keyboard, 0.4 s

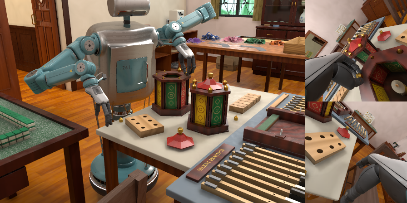R -214 475 1103, 0 100 0, 58 1 -81, 96, tips 15 -12 123, 21 106 124, 4 106 125. L 167 344 1359, 10 100 1, -58 5 81, 10, tips 15 -31 124, 23 -57 125, 6 -56 125. Base. Camera 544, 0 34 94, 100 1 0

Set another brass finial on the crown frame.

L> f1 x10 thumb 0 7 2 index 0 -3 1 middle 0 -3 2
